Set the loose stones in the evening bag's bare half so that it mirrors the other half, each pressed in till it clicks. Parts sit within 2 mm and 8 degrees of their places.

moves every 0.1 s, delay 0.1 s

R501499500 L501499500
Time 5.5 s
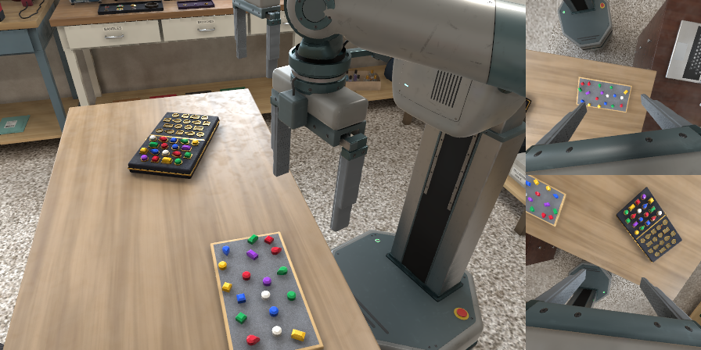C537 R495594485500600500448500585128e485540569 L515594364500600500552500415128e596541341

B501496497
B502487489
L500499502 B504473479
B505460468
B507449460
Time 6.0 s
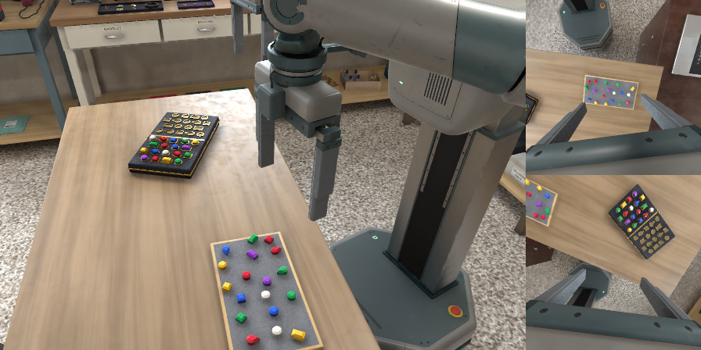C537 R489594499500600501453499588128e483540584 L503594377500600501547501412128e581541351

B508441453
B508437450
B507436449
B507438450
B507443453
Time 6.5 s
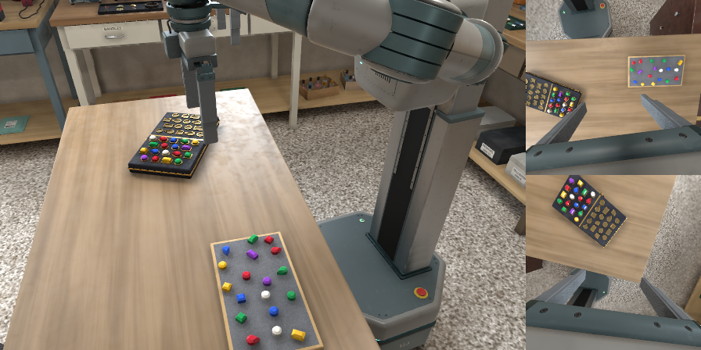C537 R473595551500600500469500595128e482540634 L464594429500600500531500405128e538541388

B506450459
R502499498 B505460468
B504473478
B502487489
hold
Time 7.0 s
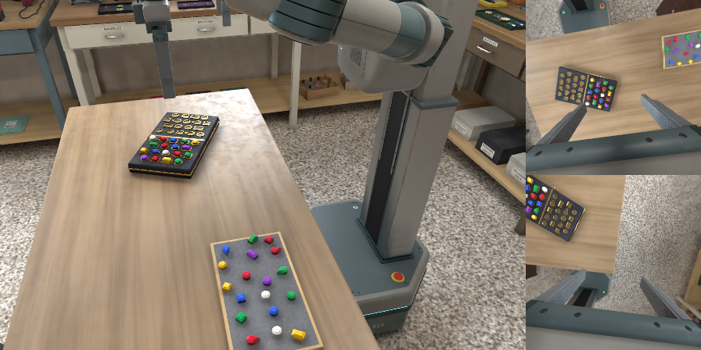C537 R468595582500600499479501598128e486540663 L447594461501600499521499402128e516541412

hold
hold
hold
hold
hold
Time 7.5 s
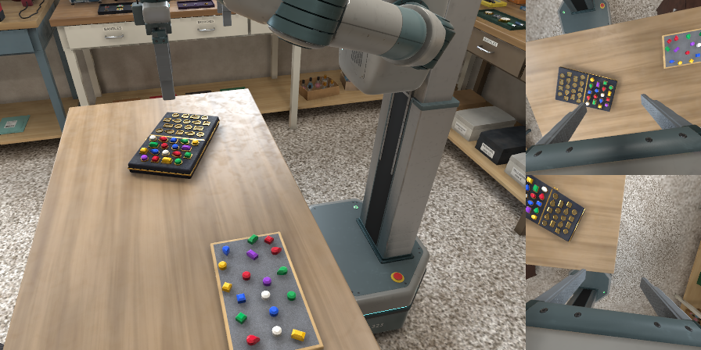C537 R469595581500600500479500598128e487540663 L447594460500600500521500402128e516541412

hold
hold
hold
hold
hold
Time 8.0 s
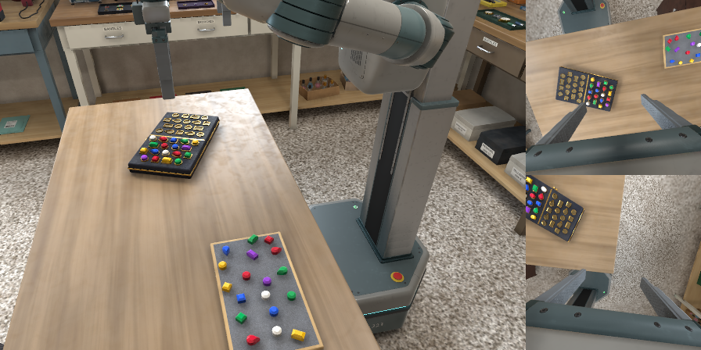C537 R469594581500600500479500598128e487540663 L447594460500600500521500402128e516541412

L504503492500500500460
L509508481500500500460
L516517461500499500460
L523525443500498500460
L528531431500498500460e541523457
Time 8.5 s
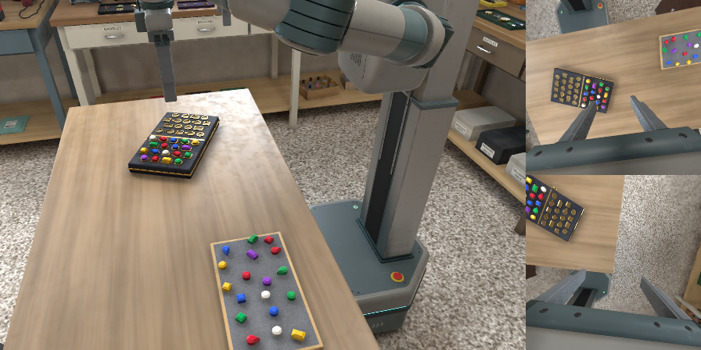C537 R469595581500600500479500598128e487540663 L451598451500600500522500402050e522544405

L530534425500498500474
L530534425
L530534425500498500500
L530534425
L531534425500498500500e545523472
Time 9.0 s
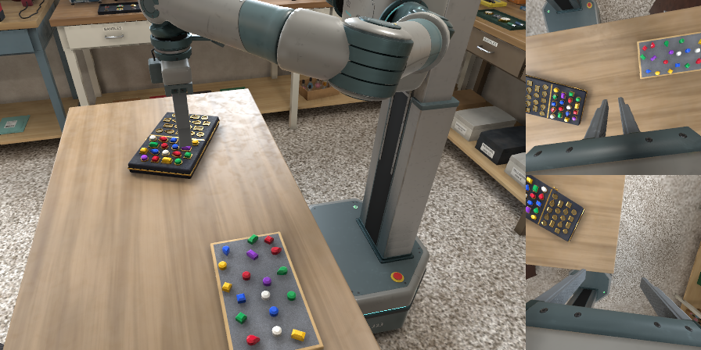C537 R469594581500600500479500598128e487540663 L462612421500600501524500403024e541555388

L531533424499498500500
L531534425499498500500
L530534425499498500500
L530534426
L530533426499498500500
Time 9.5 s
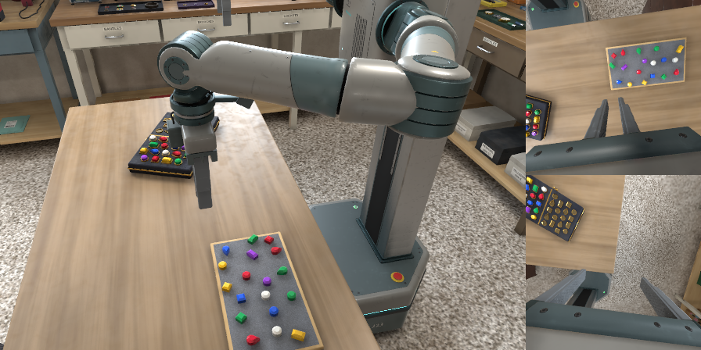C537 R469594581500600500479500598128e487540663 L474626391500600501526501404024e559564380

L529531429499498500500
L524525442e521510494
L518518458
L510510477
hold
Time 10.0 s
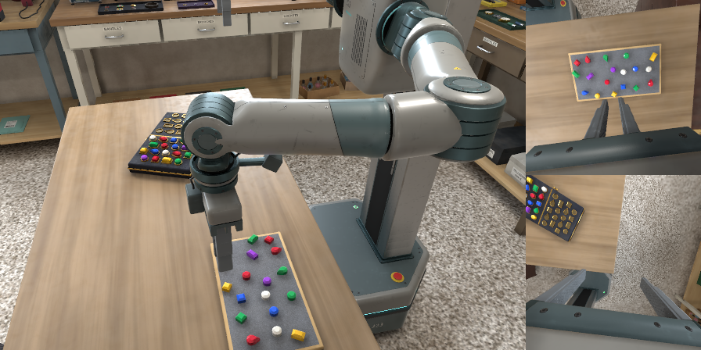C537 R469594581500600500479500598128e486540663 L483636369500600500528500404024e568569377

hold
L501499500
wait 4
L501497502
hold
L501497502
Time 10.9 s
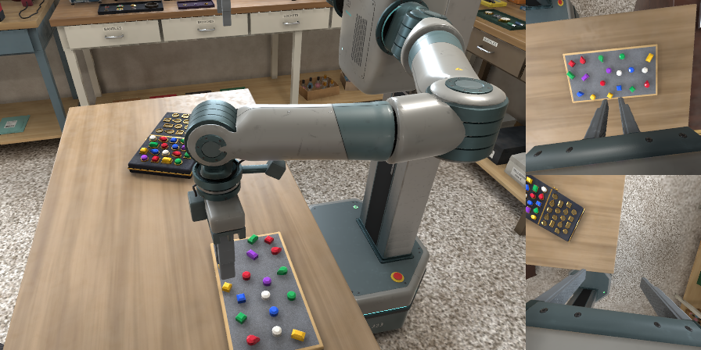C537 R469594581500600500479500598128e486540663 L483637368500600500528500404024e568569377

hold
hold
L517519518
L530537532
L531540533
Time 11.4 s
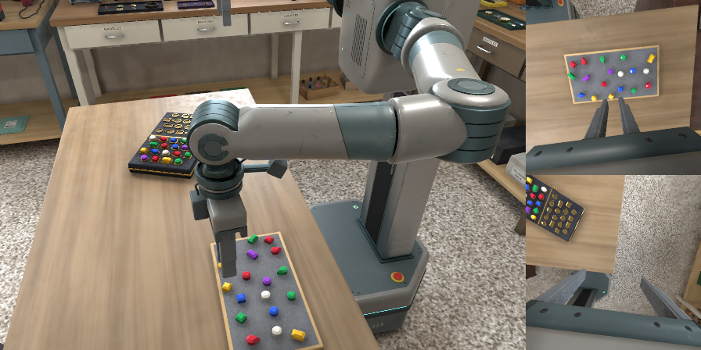C537 R469595581500600500479500598128e486540663 L486641372500600499528499404024e572570376

L520528521
hold
L503505504501499500500
L501501502
hold
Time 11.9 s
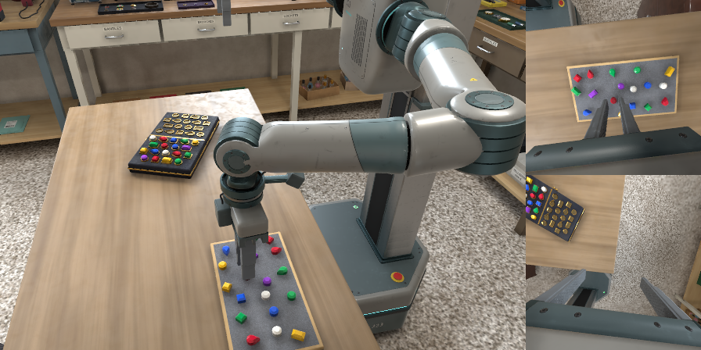C537 R469595581500600500479500598128e486540663 L491649377500600500528500404024e576573375

hold
L501505500
L501511500
L501513500
L500509501
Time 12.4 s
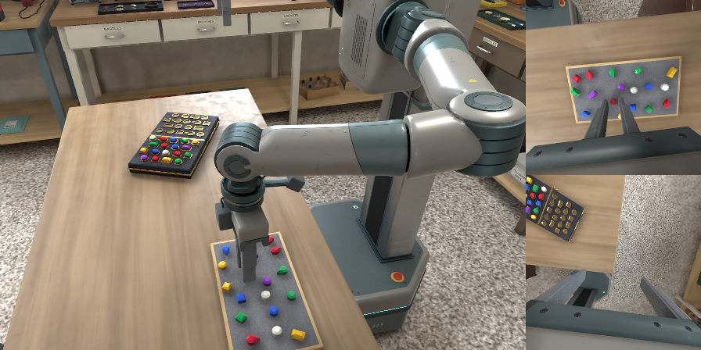C537 R469594581500600500479500598128e486540663 L491652377500600500529500404024e576574375

hold
L501500501500500500476
L501499501
hold
hold
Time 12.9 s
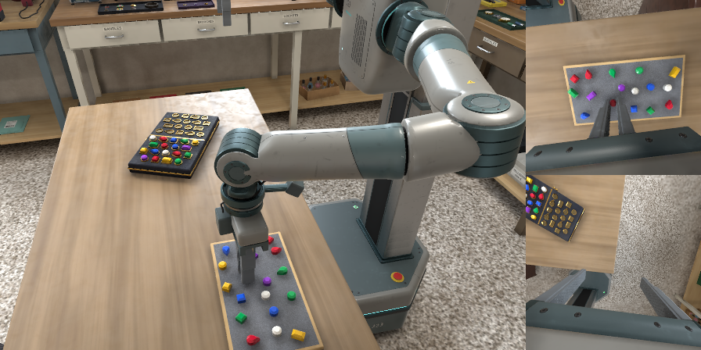C537 R469594581500600500479500598128e486540663 L491653377500600500529500404014e576574375

L501497501
L501490501
L500480502
L497469509500501500500
L493461520500502500500
L484462540500504500500e479485504
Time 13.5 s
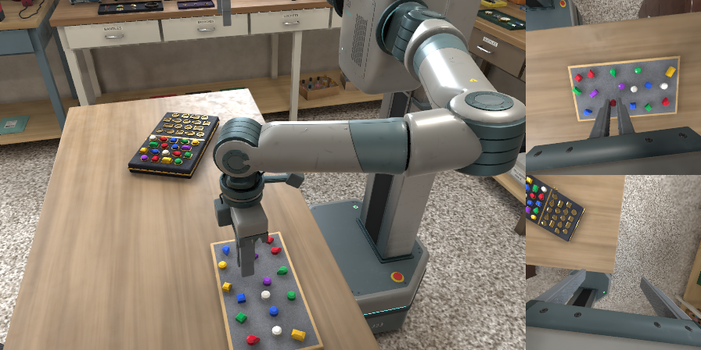C537 R469594581500600500479500598128e486540663 L490645379500600500528500404014e575572375

L477469558500506500500e467483507
L470478571500508500500
L469485577500508500500
L468490578500508500500
L469493578500508500500
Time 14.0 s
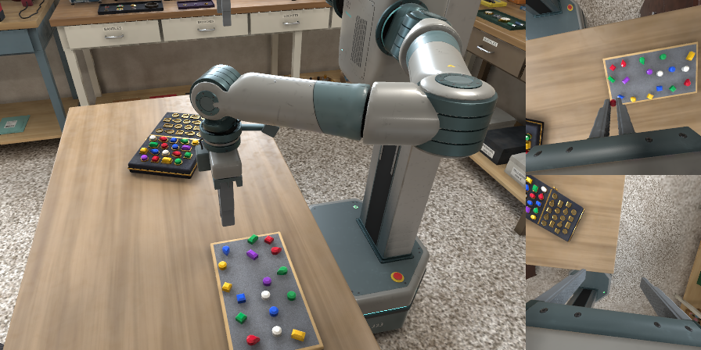C537 R469594581500600500479500598128e486540663 L479636404500600500519500402014e560567379

L469496578500508500500
L469497578501508500500e440491526
L468498579501508500500e439491530
L468498579501508501500e439491534
L468498578501508501500e438493539
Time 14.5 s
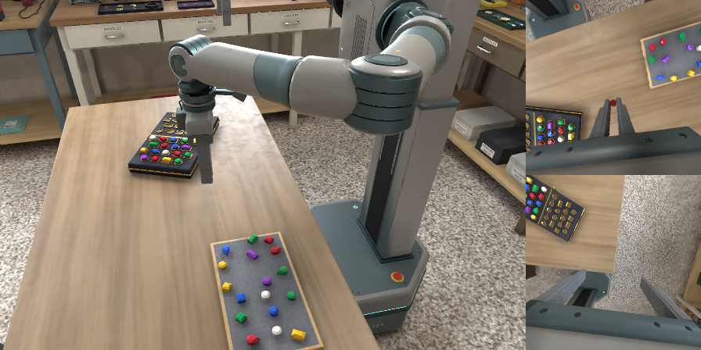C537 R469594581500600500479500598128e486540663 L466635435501600500508500400014e537563389

L468498578501508501500e440495542
L468498577500508500500e440497547
L468499578500508500500e442498551
L468499578500508501500e444498555
L468499578501508501500e448500557
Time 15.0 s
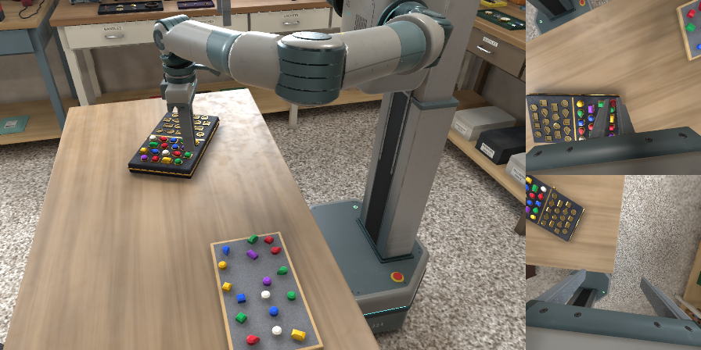C537 R469595581500600500479500598128e486540663 L453635466501600499497499400014e513561407

L469499578501508501500e451499561
L469499577501507501500
L469499576500507501500
L470499573500507501500
L476499560500506501500
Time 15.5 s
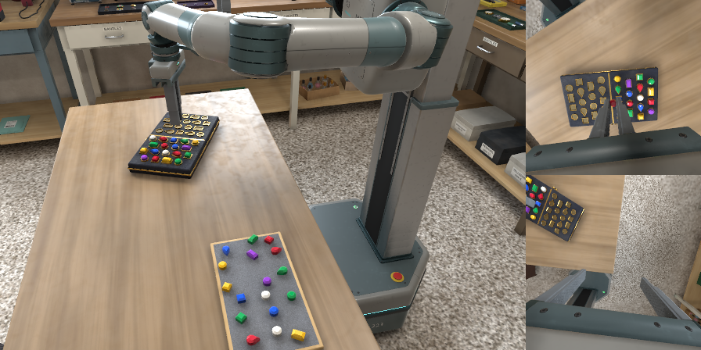C537 R469595581500600500479500598128e487540663 L439635496501600500487500401014e495561433

L483499543501505501500
L491499524
hold
hold
hold
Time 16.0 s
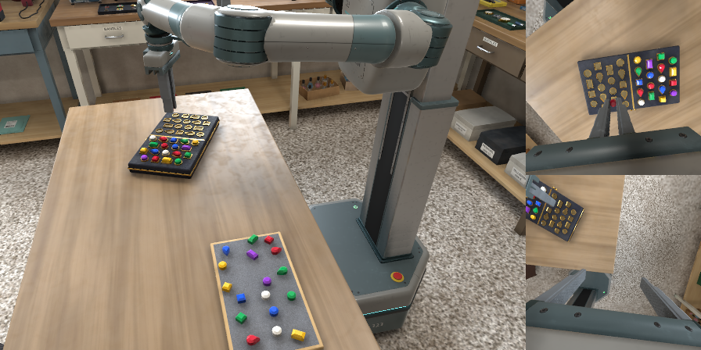C537 R469594581500600500479500598128e487540663 L435635508500600500482500402014e490562443

hold
hold
hold
hold
L502499497
hold
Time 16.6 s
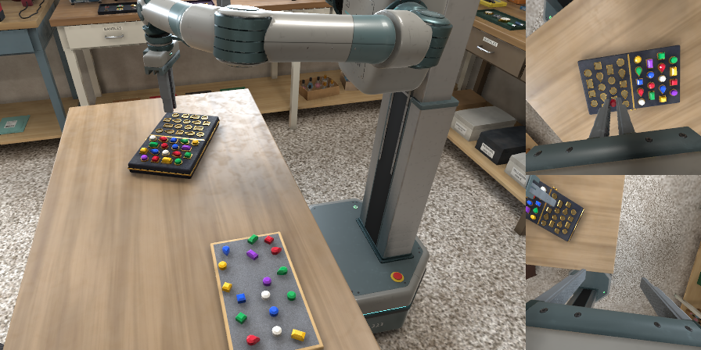C537 R469595581500600500479500598128e487540663 L435635508500600500482500402014e490562443

hold
hold
hold
L509513498
L515525497
L515529496
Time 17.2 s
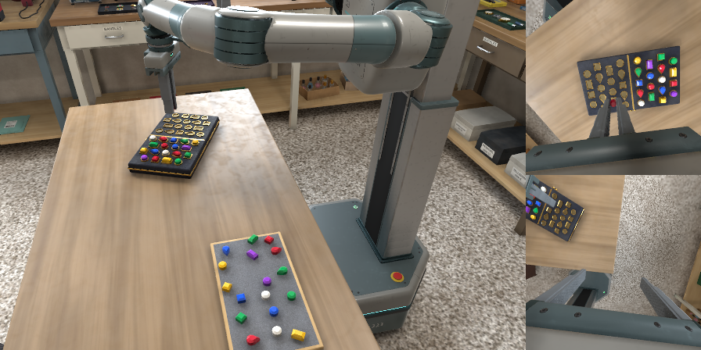C537 R469595581500600500479500598128e487540663 L436638507500600500482500402014e491563441

L510521497
L505511499
hold
hold
L501500499
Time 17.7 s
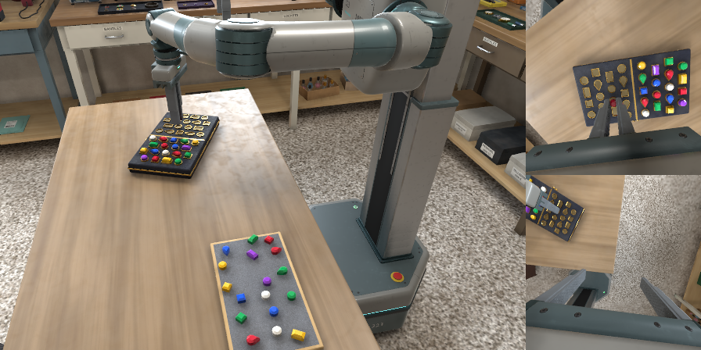C537 R469595581500600500479500598128e487540663 L439644507500600500482500402014e491567440

hold
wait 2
L501502499
L502505499
L502508499
L502508499
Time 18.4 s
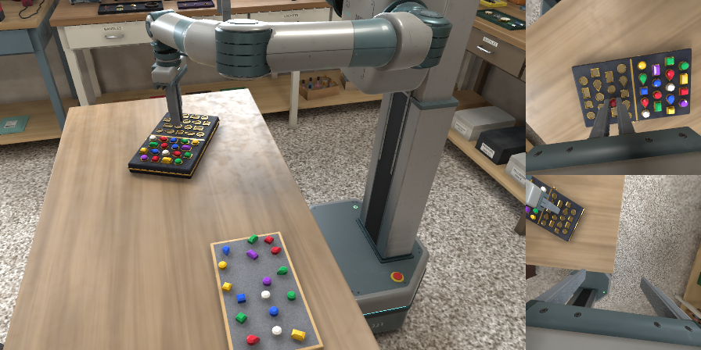C537 R469595581500600500479500598128e487540663 L439646506500600500482500402014e491568440

L501509499
L501509500
L501509499
L501512499
hold
